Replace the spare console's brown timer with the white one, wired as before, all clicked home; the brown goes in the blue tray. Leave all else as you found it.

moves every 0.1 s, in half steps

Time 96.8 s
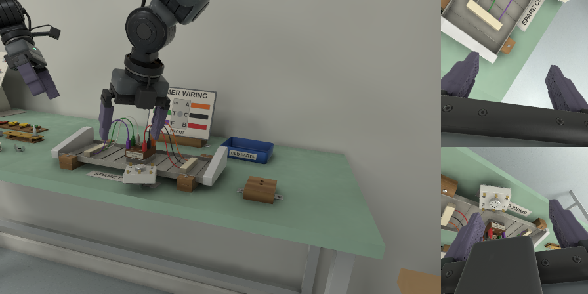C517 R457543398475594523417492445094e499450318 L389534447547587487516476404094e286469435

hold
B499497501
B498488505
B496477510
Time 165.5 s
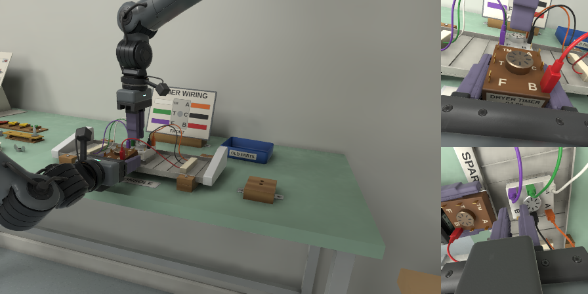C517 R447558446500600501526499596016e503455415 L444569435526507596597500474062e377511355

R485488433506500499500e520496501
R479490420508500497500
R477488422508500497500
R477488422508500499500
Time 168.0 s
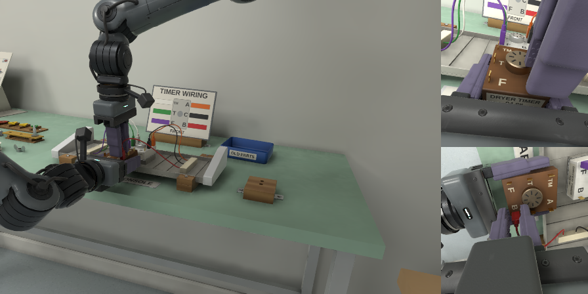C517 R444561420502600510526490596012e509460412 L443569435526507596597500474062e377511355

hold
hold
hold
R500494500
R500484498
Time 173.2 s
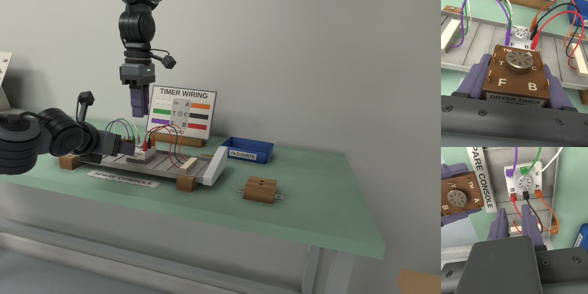C517 R451541446504600503515496599029e510443417 L440559431522544587597500476062e355507360

R576460493513444476536e533434504 L482424543467496507500
R582468493515438474500e528434500 L482422547469496506500e473476550
R581470491515438474500e528428498 L480422547469494506500e476470558
R580468493515440474500e533436493 L482430543473494506500e487480534
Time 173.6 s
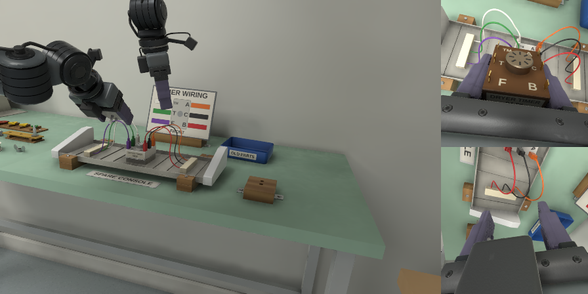C517 R469532445517596520468487594065e517427418 L436542441516566574598500479062e348501371

R578468493515440474500e541450488 L485442536477496505500e500500502
R578468491515438476500e556466482 L489462522484496502500e509508489
R578468493515438476500e567472476 L492476513492498501500e511508490
R576468493515440474500 L499490506496498501500e507504495
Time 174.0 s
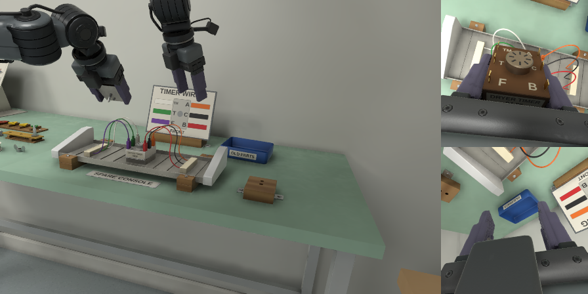C517 R486525443521589540426487566065e530418413 L433533447512575565598500482062e349502370

R572468492515440476500e583482460 Le504500499
R564470493513446478500e602508447
R553476493512456482500e606526437 L500500500
R536484495508468487500e583524442
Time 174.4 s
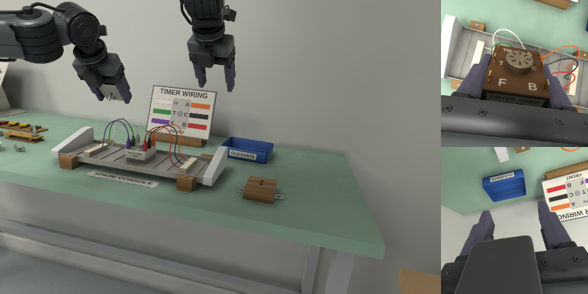C517 R500519441516581557405497531065e551418402 L434532447512576565598500483062e349502370

R522490499505480491500e553516458
R510496501503490495500
hold
hold
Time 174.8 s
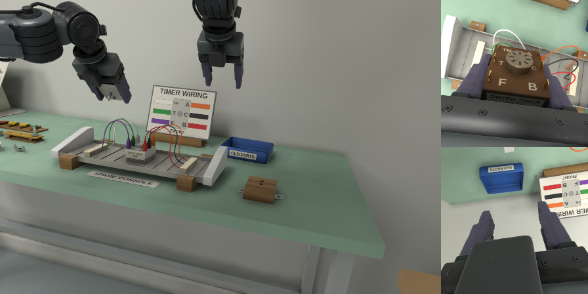C517 R503517441513579560402500521065e558420396 L433532447512575565598500483062e349502370

hold
B501500499
B506496492
B515487478
B526478462
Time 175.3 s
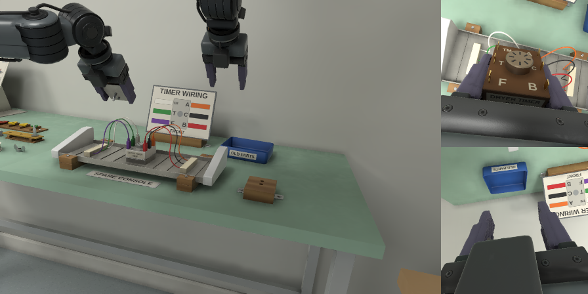C517 R508518441515579560403500524065e562420396 L438533449513576564598500480062e353502375

B535470450
B541464441
B544461436
B544461435
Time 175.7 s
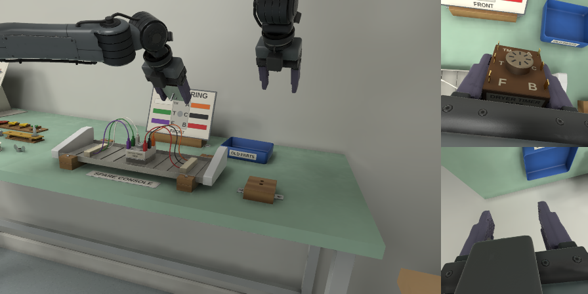C517 R545517444526579556409500541065e588420389 L477532464525575561593500463062e379502406

B541463439
B536468446
B529474457
B520483470
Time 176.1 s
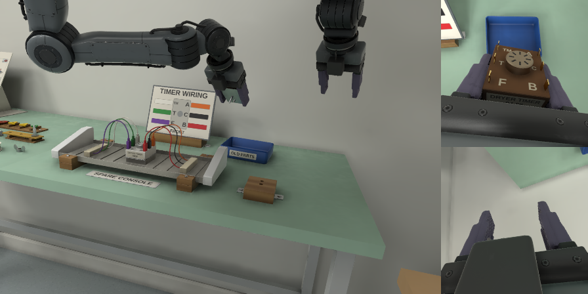C517 R579517440535579551417500556065e613420378 L516532471534575556585500448062e409502430

B510492486
hold
hold
R500500500
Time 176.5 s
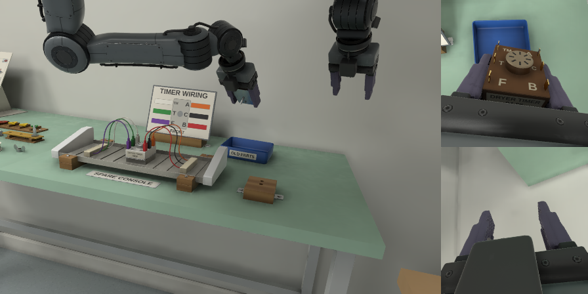C517 R583517438536579550418500558065e616420376 L521532471536576555584500446062e414502433

hold
hold
hold
L503504510
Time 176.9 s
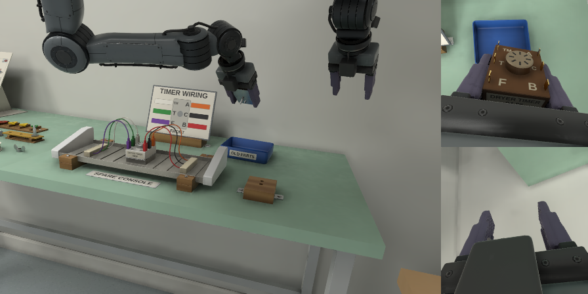C517 R583517439536579550418500558065e616420376 L521532471536575555584500446062e414502433

L507512523
L514524542
L518534560502500500500e524512483
L525546579e535508493
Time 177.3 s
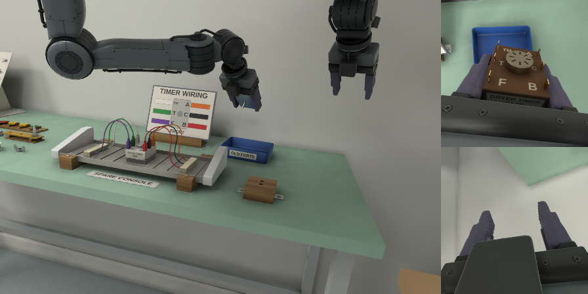C517 R584517438536579550418500558065e616420376 L524538480535575555584500446062e418505428

L527554591502500498500e548506495
L525566577e546502500
L520572556502500498500e539498507
L513574535e531498506
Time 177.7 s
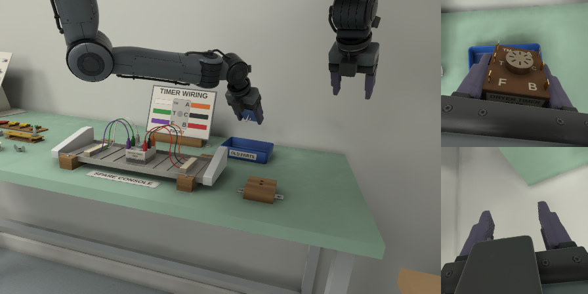C517 R584517439536579550418500558065e616420376 L530552497536575556584500446062e428506428

L509570519e527498502
L507552509e520498501
L505532505e512500500
L501514504
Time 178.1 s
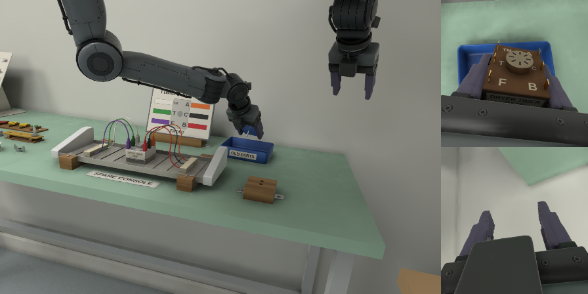C517 R584517439536579550418500558065e616420376 L531564500536574556584500446062e432505428

hold
hold
hold
L500506500
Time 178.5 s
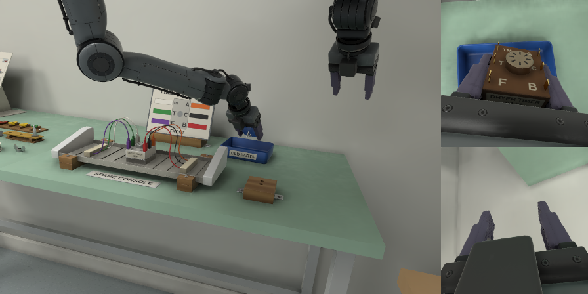C517 R584517439536579550418500558065e616420376 L531565500536574556584500446062e432505428

L500514500
L502526500
L502534500
L500538498
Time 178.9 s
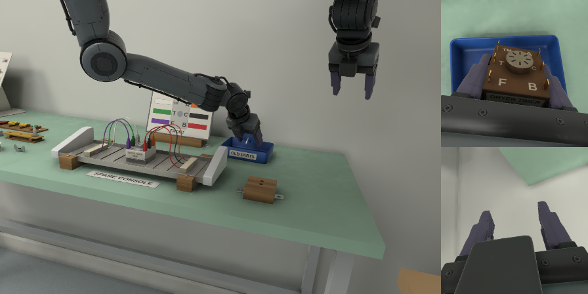C517 R584517439536579550418500558065e616420376 L531571500536574556584500446062e434505428

L500536498
L500528500
L500518502
hold
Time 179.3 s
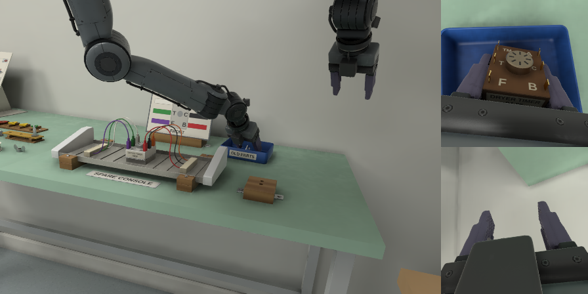C517 R584517439536579550418500558065e616420376 L531577500536574556584500446062e436505428

L500502500
L500500500
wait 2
L498502500
L498506500
